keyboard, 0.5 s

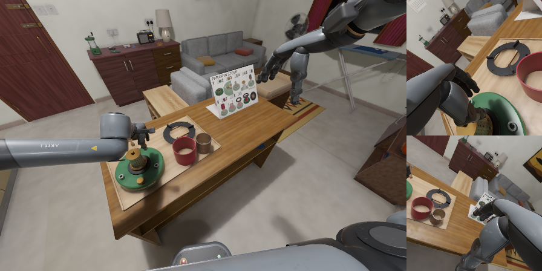R 195 174 336, 0 100 0, -36 -1 93, 96, tips 17 -13 122, 29 106 123, 6 107 125, -18 107 121. L -257 458 388, 0 100 0, 25 0 -97, 34, tips 17 -19 124, 26 -69 125, 6 -71 125, -13 -41 61. Camera 659, 0 73 68, 100 0 0

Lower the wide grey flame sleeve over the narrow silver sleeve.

L> d105 f13 w46 e8 z62 thumb 0 25 -2 index 3 -29 -1 middle 0 -27 0 ring 0 1 4
